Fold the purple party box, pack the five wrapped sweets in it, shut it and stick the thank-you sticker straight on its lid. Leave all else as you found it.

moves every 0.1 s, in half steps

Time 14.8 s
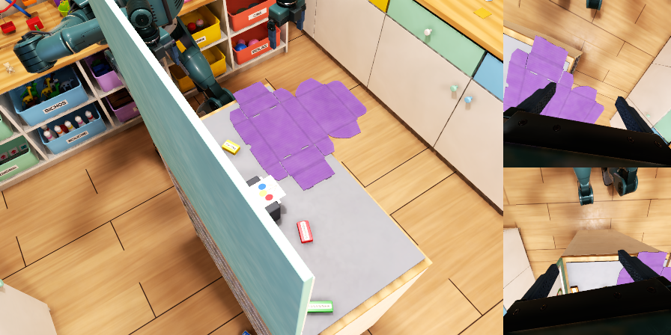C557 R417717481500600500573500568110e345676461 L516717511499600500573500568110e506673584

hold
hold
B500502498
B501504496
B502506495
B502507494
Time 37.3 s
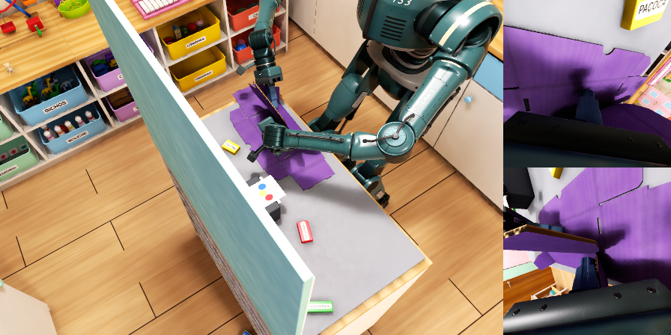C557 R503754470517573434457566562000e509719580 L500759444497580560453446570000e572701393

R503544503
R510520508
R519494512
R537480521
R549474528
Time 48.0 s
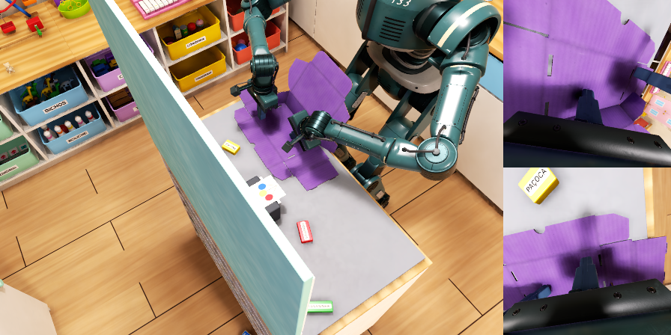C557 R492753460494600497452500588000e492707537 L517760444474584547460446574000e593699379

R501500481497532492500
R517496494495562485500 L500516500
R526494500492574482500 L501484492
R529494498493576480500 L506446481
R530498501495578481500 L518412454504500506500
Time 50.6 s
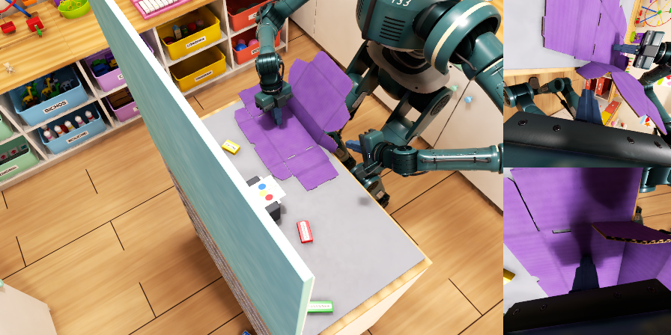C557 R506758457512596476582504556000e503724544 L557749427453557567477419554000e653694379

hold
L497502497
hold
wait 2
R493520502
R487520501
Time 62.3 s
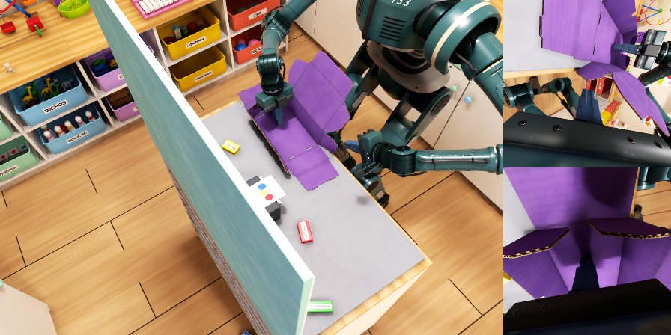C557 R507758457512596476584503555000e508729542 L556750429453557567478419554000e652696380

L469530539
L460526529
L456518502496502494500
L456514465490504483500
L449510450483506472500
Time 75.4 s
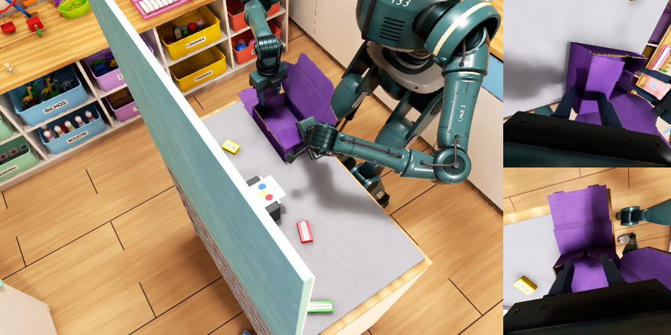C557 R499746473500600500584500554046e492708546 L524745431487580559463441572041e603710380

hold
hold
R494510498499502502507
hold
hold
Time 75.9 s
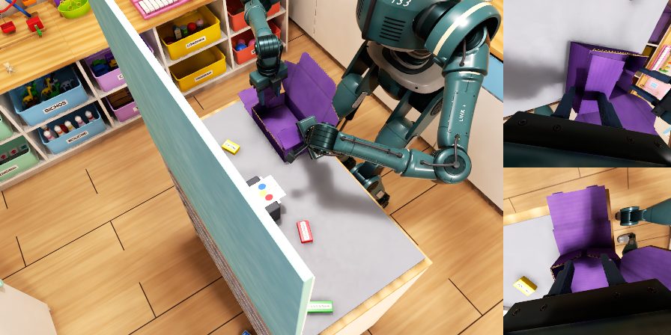C557 R499745473500600501585500553049e492708546 L524745431487580559463441572041e603710380

hold
L499504502498502493503
L510514513488514465500
L521524523477526433500
L525528525473526421500
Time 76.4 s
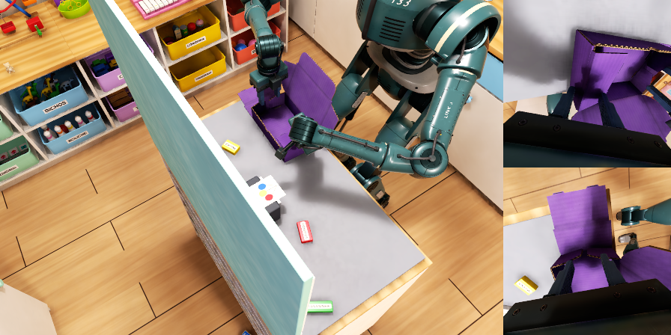C557 R499745473499600500585501553049e492708546 L527748434520584550456462581044e590708384

L525526518478522425490e386466554
L522526509483514440500e417462542
L514524503487506458490e444474534
L511524500490502472490e467484523
L507524498492500482485e479486515
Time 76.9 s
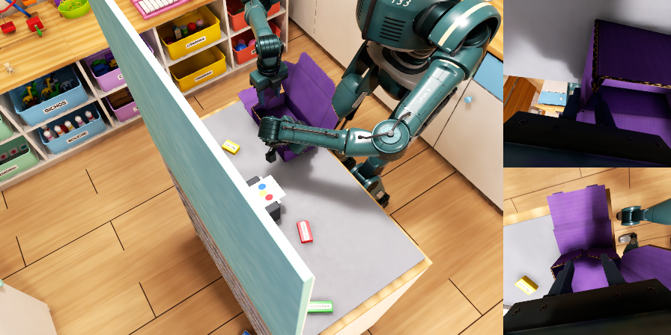C557 R499745473499600500585501553049e492708546 L531753434559573535454494588024e570700394

L506522496493500491500e486488507
L505520493493500495490e495492502
L504516495494500498491
L503512499498500499493
L502512501500500500494
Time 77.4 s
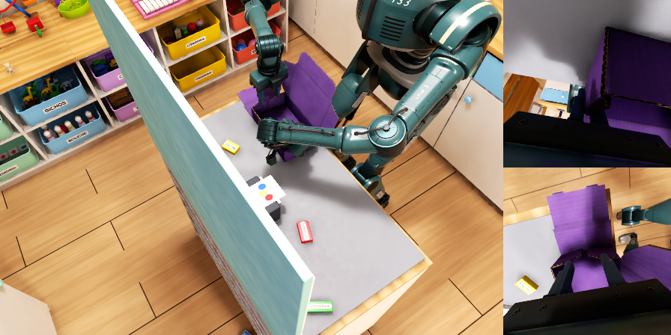C557 R499745473499600500585501553049e492707546 L532754433561572533453500588010e568697395

L501510503500500500495
L501510503500502500495
L501510503500502500495
hold
hold
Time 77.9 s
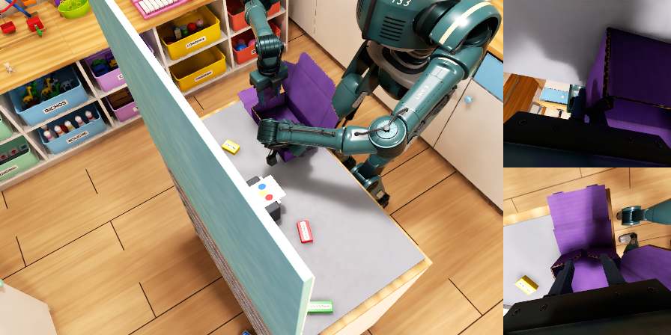C557 R499745473499600500585501553049e492707546 L532754433561572533453500588008e568697395

hold
hold
L501518503501502498507
L503524503504502495500
L503528503505502493507
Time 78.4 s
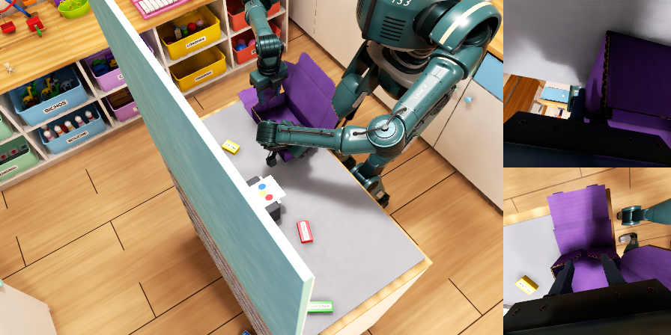C557 R499745473499600500585501553049e492707546 L532755433563570533453500588009e567698396

R499514497 L503528503504500495500
R501512492 L502526505501500496500
R505508487 L504526506505500493500
R503492486
R502476490
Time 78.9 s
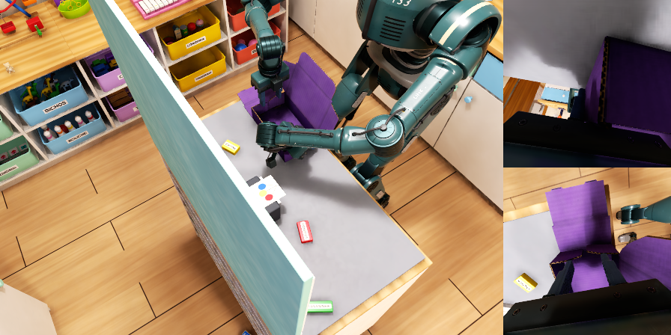C557 R500745471499600500585501553050e492707544 L532756433563570533454500589010e567699397

R500478494 L505522504503500493507
R499492497
hold
hold
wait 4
R494502498
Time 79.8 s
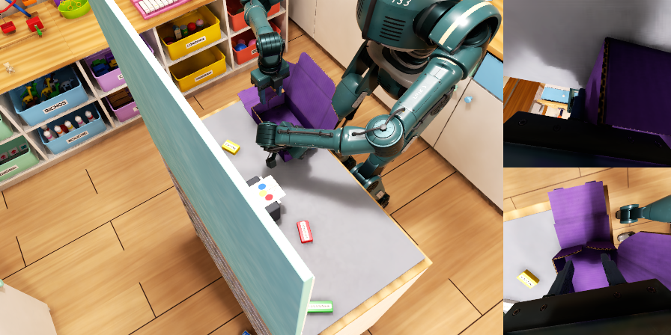C557 R500742470499600500585500553050e492706543 L532757433563570533453500589009e567699397

hold
hold
hold
L503510503503500497510
L501502503499500502515
L501500503
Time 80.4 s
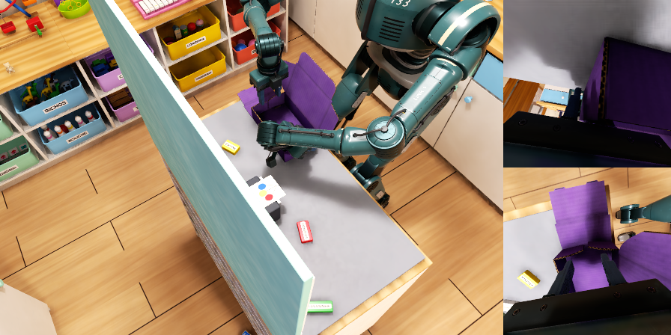C557 R500742470500600500585500553050e491706543 L532757433561572532453500588025e568699396

L503500503
hold
R497500503500494500500 L502498501502500501500
R481490520498466499500e486468529 L496484499499500504500e499478491
R465478540496438500500e480450555 L490466494494500509500e498456484
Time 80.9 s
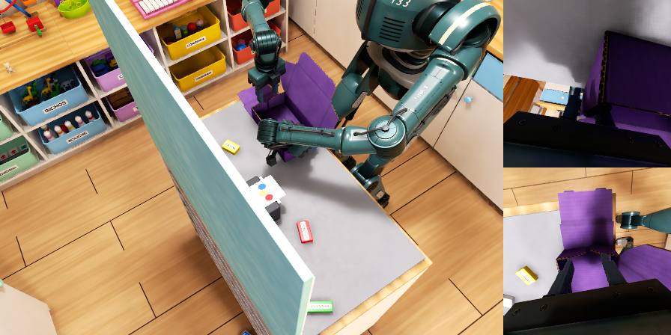C557 R497740473500600500575501567050e490704545 L531754433560573532453500588024e568697395

R459484555496424500500 L480450492489500522500e506448474
R465500561496420500500 L477444489485500533500e518446466
R473516562496420500500 L475442486479500543500
R478528562496420500500 L473448492476500549494
R480540555495420502500 L468470520491498544500
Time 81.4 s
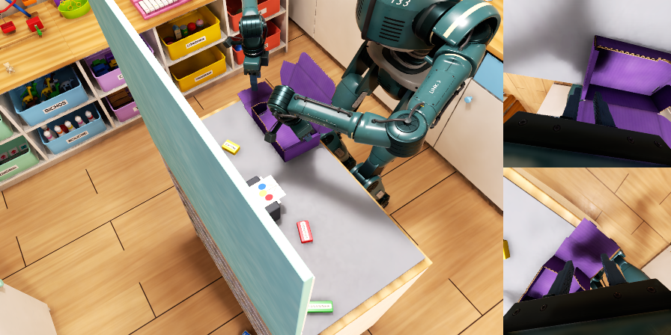C557 R488743489501600495510505599050e491697565 L525740431530594517453499589020e573683386

R483550547495420502500 L464496548506496535488
R490562535497418501500 L461518560513494531500
R494566521497424501500 L463530561513494533496e504524501
R498558510497452501500 L468542554515496534500e509530499
R501544503 L473554547515496534493e517538496
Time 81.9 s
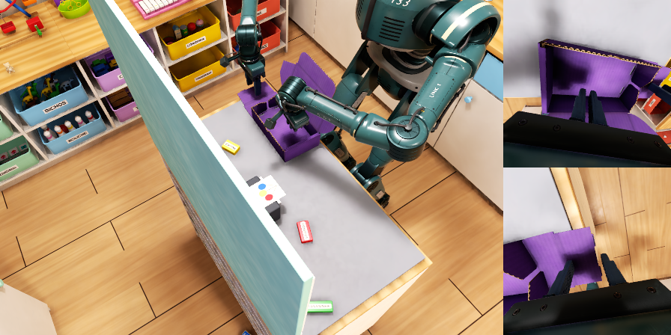C557 R486758496504600493453508588050e495699575 L515747446499596528454475585003e574687386

R501524498 L479564537515494534500
L484566530513496531500
L492560516508498518500
R500508500 L496546505
L498524499
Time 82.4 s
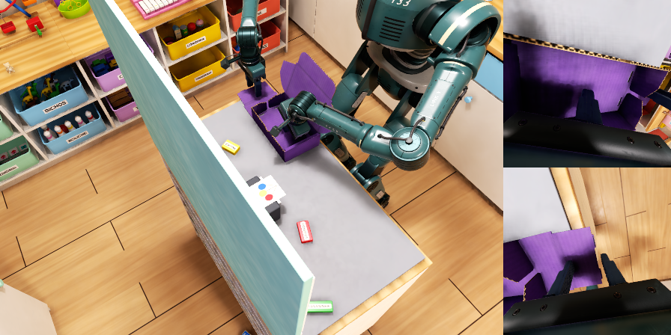C557 R486759496503600492453508588050e495700575 L512760451482592534457461582000e579697385

L498516499
hold
hold
R503506482502498501500
R506502468502496501500
R507496471
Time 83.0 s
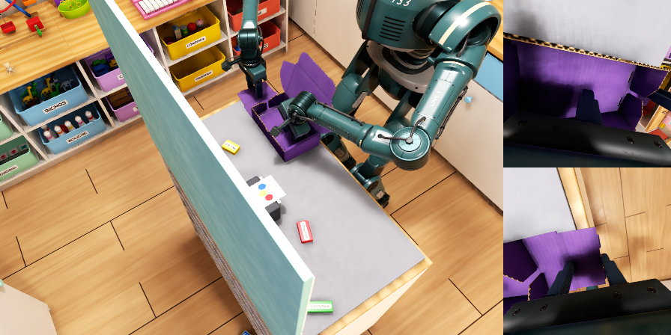C557 R487759494503600494452507588051e494700572 L512760451482592534457461582000e579698386

R504486478
R506476481
R508468480
R511466477
R514466471
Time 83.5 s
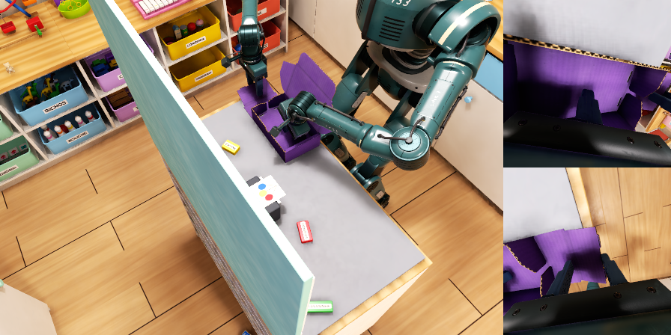C557 R488752491502600495452505588053e493699570 L512760451482592534457461582000e579697385

R516468465
R518472460
R521480459
R520486461496500499495
R520492461
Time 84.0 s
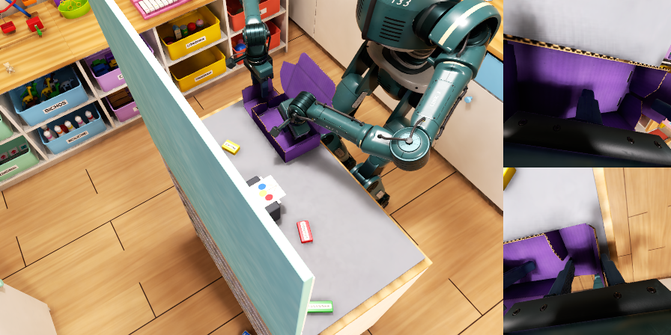C557 R493746482503600493452507587046e490699562 L512760451481592534457461582000e579698385

R515496467499500497474
R493486508
R470476553500500500462
R456482579503500503500
R454502583507500503500
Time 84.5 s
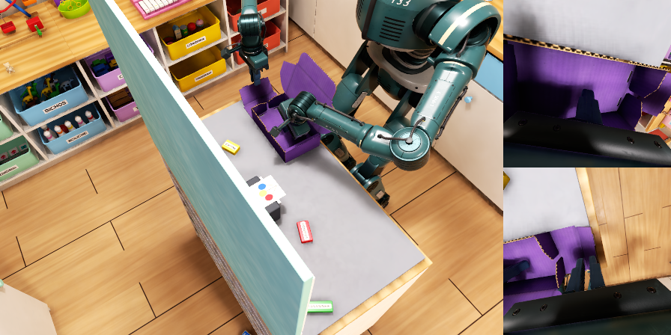C557 R487743492502600495451505587006e491696568 L512760451481592534457461582000e579698385

R462530569509500504500
R474552550509500504500
R488568525
R496568505
R500544496
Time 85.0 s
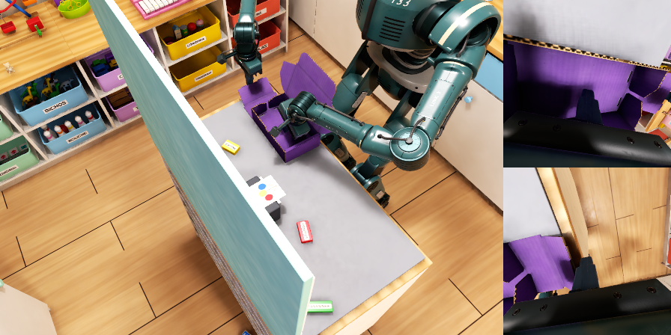C557 R483756500500600500451500587000e495698575 L512760451481592534457461582000e579697385

R499516497
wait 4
R500500500
hold
R500500500
hold
hold
R513506473e491502475
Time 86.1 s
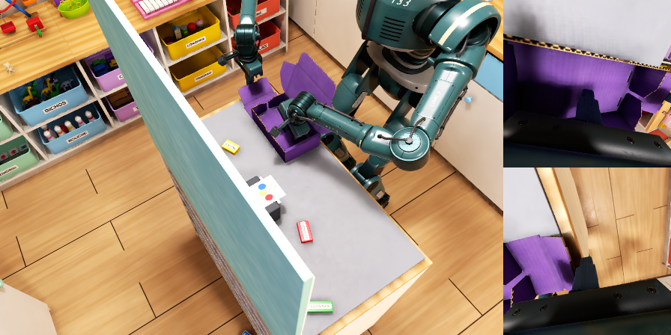C557 R483757500500600500452500587000e495699575 L512760451481592534457461582000e579697386

R527510448
R528512446
R521510459
R513506473
R507500481
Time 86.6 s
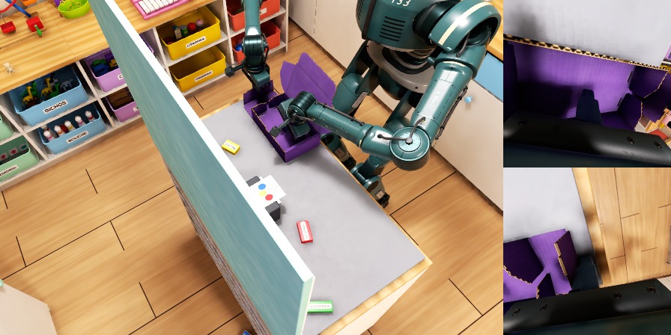C557 R489759489500600500452500588000e492702565 L512760451481592534457461582000e579697386

R506490485493500497500
R505480487484500492500
R507474481470500484500
R512472475459500479500
R516470465455500478500
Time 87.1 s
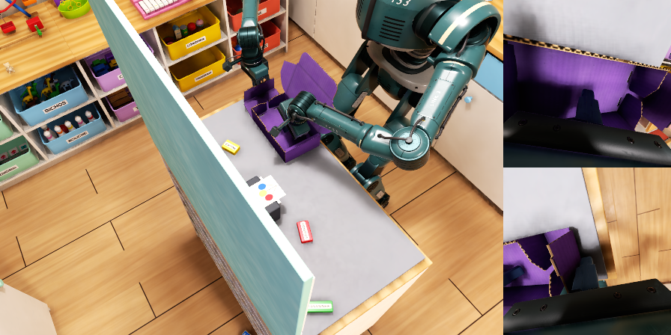C557 R490754487510598482453521586000e494701572 L512760451482592534457461582000e579697386

R521472459455500478500
R526476450458500477500
R522476455465500480510
R514472469477500489500
R508470480485500494539
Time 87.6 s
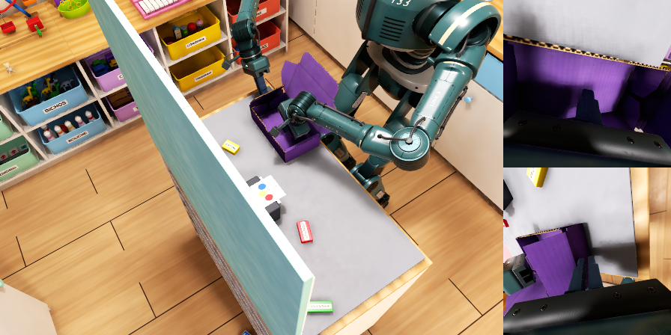C557 R496747477526584452459555573010e497702577 L512760451481592534457461582000e579697385

R504480489
hold
hold
hold
hold
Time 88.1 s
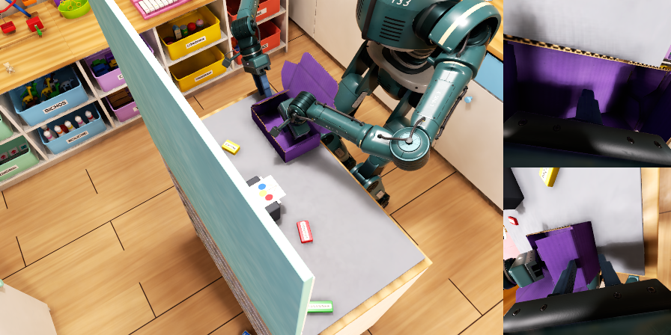C557 R497744475527582450460557572041e497702577 L512760451481592534457461582000e579697386

R501502496501498496500
R518502481506490485500
R536506469514482475500
R544516476542474471503
R541526495570470474500
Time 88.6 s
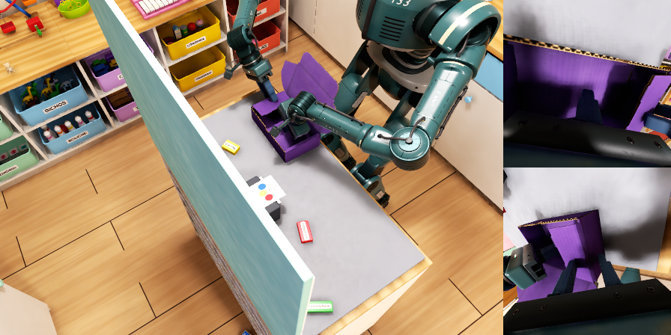C557 R503745471545583466460553575041e493705564 L512760451481592534457461582000e579697386

R535528510579472473500
R529526514575480474491
R516524513559488481500e498490407
R509522510541494488484e497482437
R503522510527498496500e498482461
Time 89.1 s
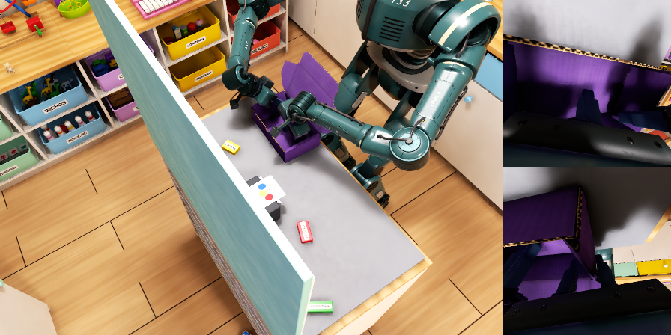C557 R509751474561575524452511587027e490702535 L512760451481592534457461582000e579698385

R501520509520498497490e498484471
R496518511514500501490e498486484
R496518511509500504490e498490495
R496514509505500504491e498494499
R498512506501500503493
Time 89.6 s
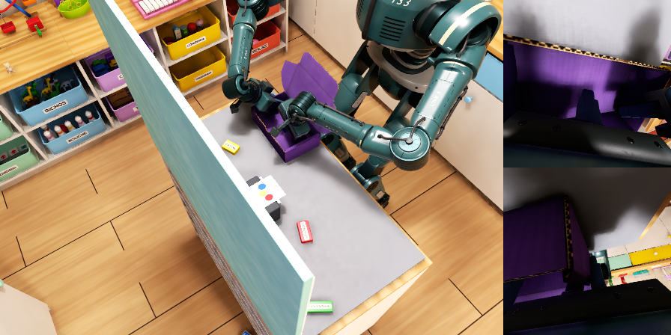C557 R508753476561572534452500588011e490698530 L512760451481592534457461582000e579697386

R499510504500500500494
R499510502500500500495
hold
hold
hold
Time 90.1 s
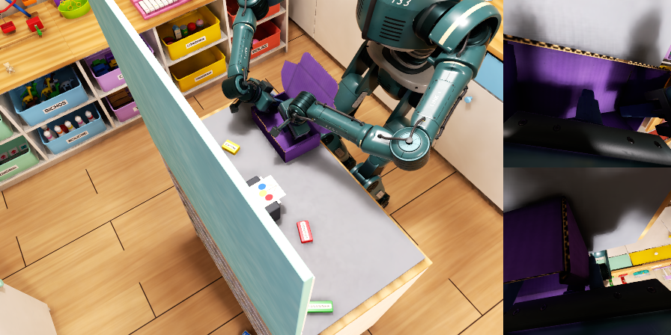C557 R508753476561572533452500588008e490698531 L512760451481592534457461582000e579697386

hold
R502516501501500498507
R504524501501500496500
R504528501504500495507 L502514501501500498500
R504528501502500494500
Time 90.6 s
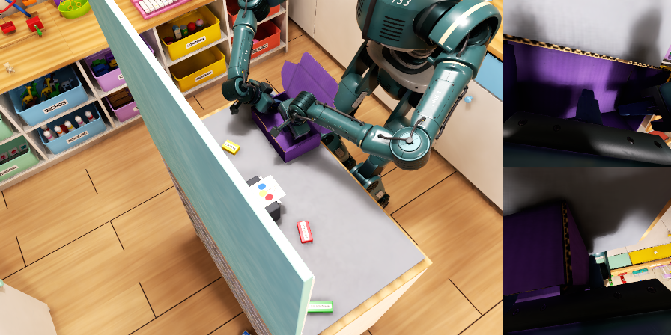C557 R508754476562571534452500588009e490699530 L512760451481592534458461582000e579697385

R506528502503500493500
R505528504506500491500
hold
hold
R501514498501500496511
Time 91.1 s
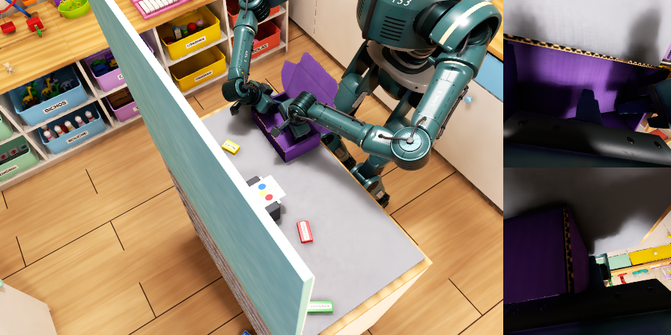C557 R508755476562571534451500587009e490699529 L512760451481592535458460581000e579698385

R498506495499500502516
R498504493
R500502496501500496500
hold
R500502500 L503508499
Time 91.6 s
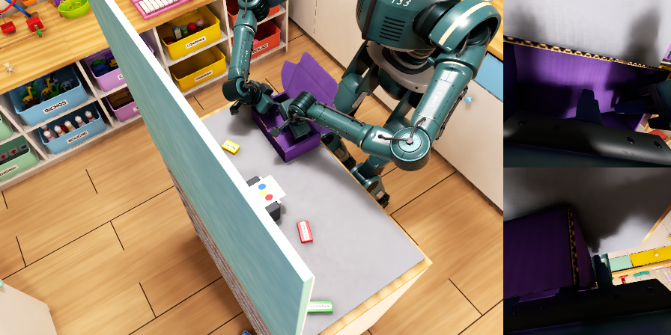C557 R508755475560573533452500588025e490699529 L512760451481592535457460581000e579698385

R494486498499500502500 L504476495
R488468493494500509500 L506438490
R481452488488500519500 L511408477
R475444486483500532500 L520406461498498499540
R474442485477500542500 L517440425492486499540e542452465
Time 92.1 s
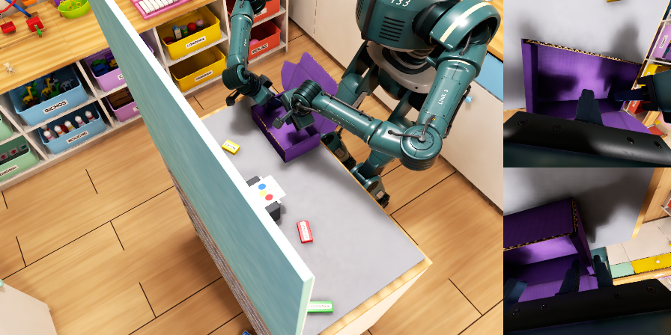C557 R504746473549583527452500588025e487692533 L514743446481592534457461581000e583690381

R469444492473498547519 L512476393484474498540
R442454520470486542500 L509498379481470499540
R412466549471472536500 L507500378479468498540
R395476564470464533500 L507500378479468498540
R392480567470462533500 L507500378479466498540
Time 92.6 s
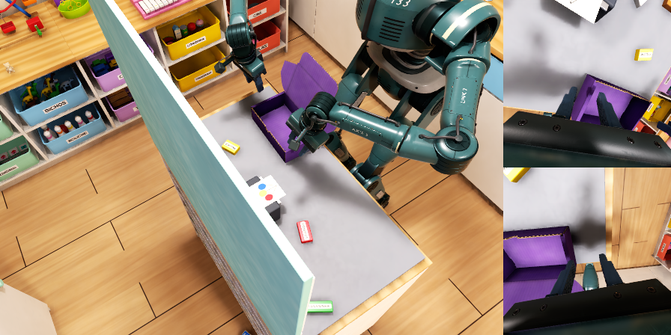C557 R486734481512599505437503578044e485681553 L517739415476596512435475572043e596683373

R394484568472464534500 L508502376479466498540
R399490565475466531500 L507504378479468498540
R419496552480474524500 L508504376479468498534e524486492
R446498534484482518500 L508504376479468498500e522486494
R474500518 L508502376478468500500e512490496
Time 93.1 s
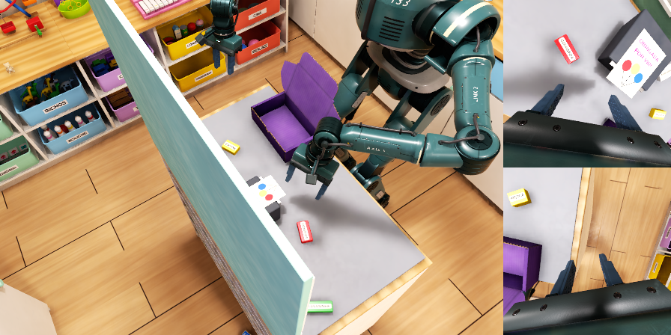C557 R462732495489598483418500557044e491680577 L520740382478597487416488552088e604679371

L507504380479468498500
R500502500500500500500 L507506378479466498500
L507508378479468498500
L507508378478468500500
L507508380478468500500
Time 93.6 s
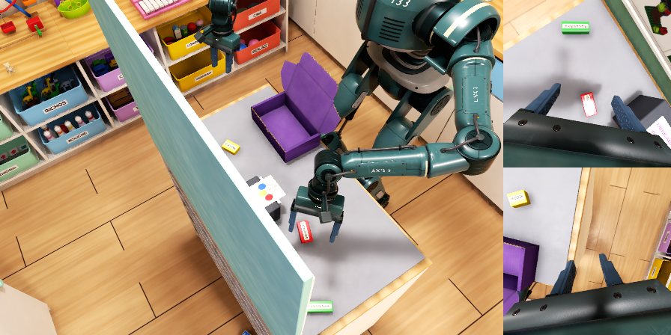C557 R461732496488598482417500556044e492680578 L523742349487592463403497526095e604680371

L507508380478468500500
L507508384481470499500
L505508412486476499500e461502512
L501506442489484500500
R500500500 L498504471493492502500
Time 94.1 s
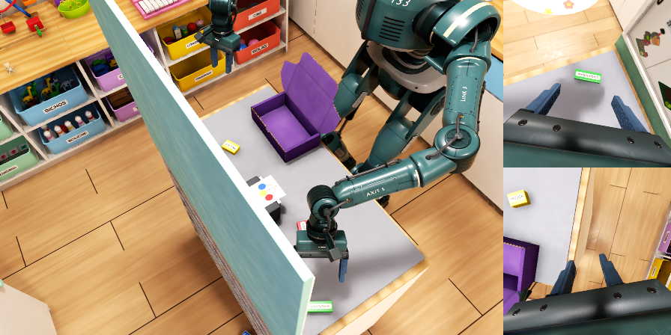C557 R461732496488598482417500556044e492680578 L525743322499586448400500502095e595681374

L499506491
hold
hold
hold
hold
L498524482504500500500
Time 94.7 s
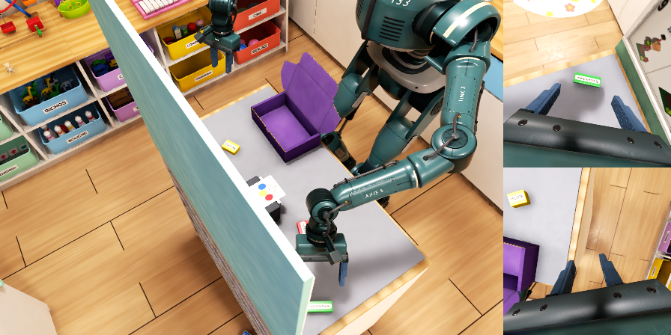C557 R461732496488598482417500556044e492680578 L525744321500585447400500501095e594682374

L499548465509500499500
L496560462511500500500
L496556466511500500500
L499546476
L500532485502500501467
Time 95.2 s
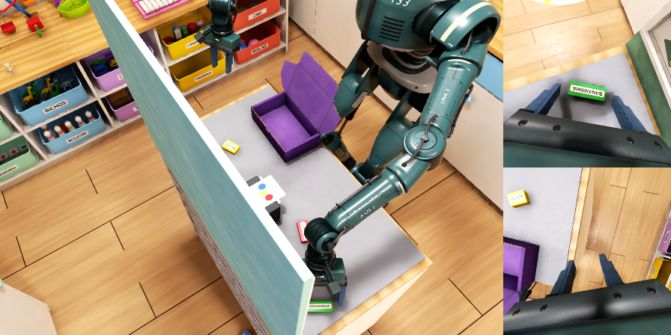C557 R461732496488598482417500556044e492680578 L525758312500589454400500500095e583689380

L499516491
hold
hold
hold
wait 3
L500500500500500500490
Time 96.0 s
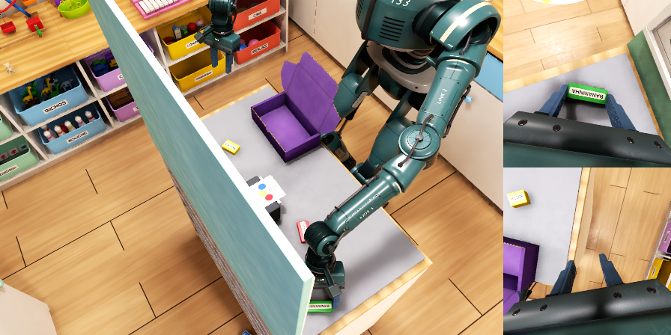C557 R461732496488598482417500556044e492680578 L525759311500589454400500500069e581691382

hold
L500498500
hold
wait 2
L499478508500498500500
L499454523500496500500
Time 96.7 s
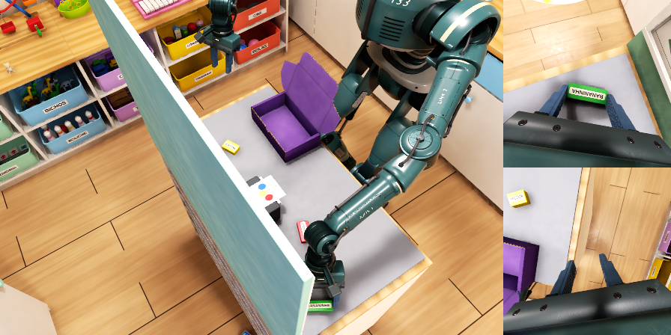C557 R461732496488598482417500556044e492680578 L524757312500589454400500500069e583690381

L500444554500492500500
R500500500 L498446581500490500500
L497452600501488498500e533466481
L497460611503486499500e520470488
L497470615503486499500
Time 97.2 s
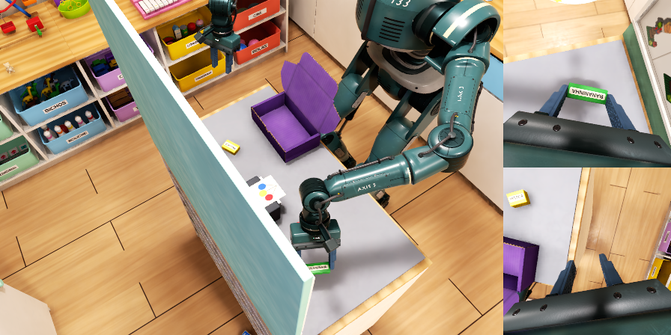C557 R461732496488598482417500556044e492680578 L523744334504589454400500491069e593681374

L496474619503488499500
L495478621501488498500
L495482621501486498500
L496486623503486499500
L496488623503486499500e466496516
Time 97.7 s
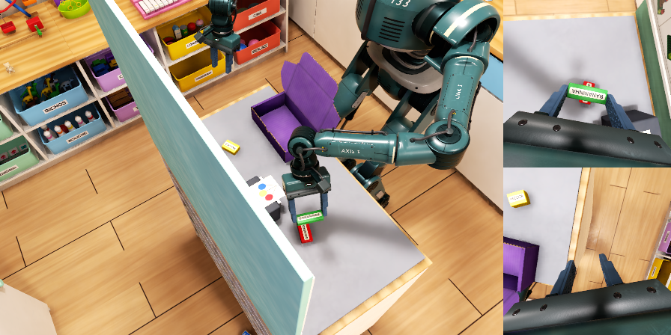C557 R461732496488598482417500556044e492680578 L522738366509589455402500479069e589680376

L494490623500488500500
L494492623500488500500
L496496625503488499500e438486536
L496498625503486499500e434456541
Re500504500 L495498621501486498500e431448550
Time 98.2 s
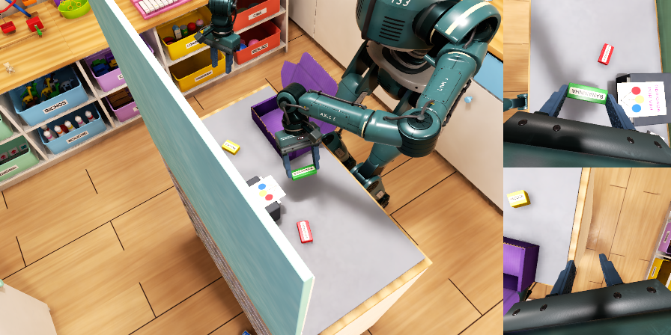C557 R461732496488598482417500556044e492680578 L520736396514589457405500469069e575675384

L496500619501488498500e431460559
L495506621502488501500e436470563
L496514619502488501500e438482570
L496532608500488500500e445508569
L496552597501488498500
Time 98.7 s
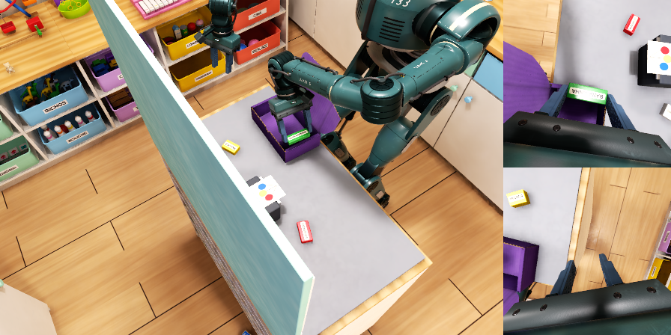C557 R461732496488598482417500556044e492680578 L519739430519589458410500457069e558670401

L498560564503490499500
L500554526502492501500
L500552504
L498552499
L498542499
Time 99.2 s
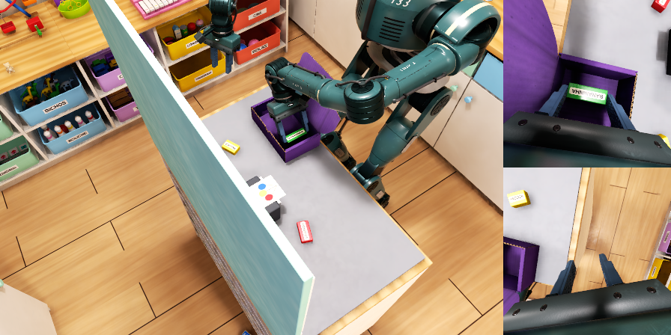C557 R461732496488598482417500556044e492680578 L518754439522589460412500452069e553680408

L500528500500500500510
L500514500499500502509
hold
hold
L500498500
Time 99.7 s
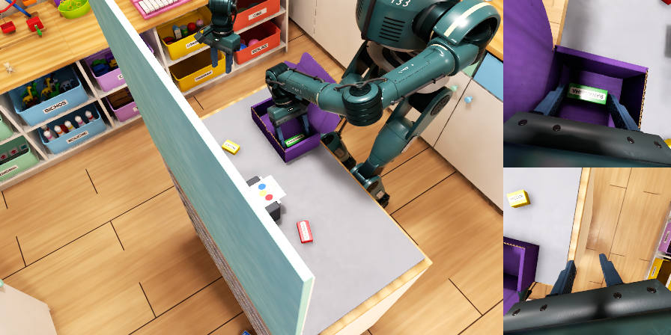C557 R461732496488598482417500556044e492680578 L518758439522589460412500452078e553682409

L500476500
L500448500e500466494
L500426500e501452492
L501418496501500498478
L517440464506504500500
